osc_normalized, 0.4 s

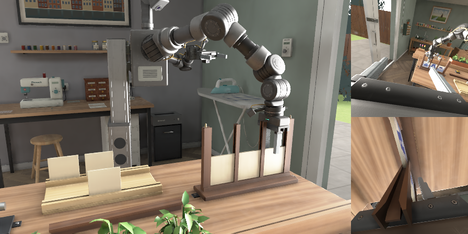R 435 -675 131, 0 0 -100, -20 98 0, 44. L 443 16 439, 44 -89 -12, -90 -44 -4, 110. Base. Camera -54 -1569 461, 16 96 -22, 99 -16 0

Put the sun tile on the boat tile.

[0.003, 0.002, 0.489, 0.000, 0.000, 0.000, 0.19, 0.000, 0.000, 0.000, 0.000, 0.000, 0.000, -1.00, 0.000, 0.000, 0.000]
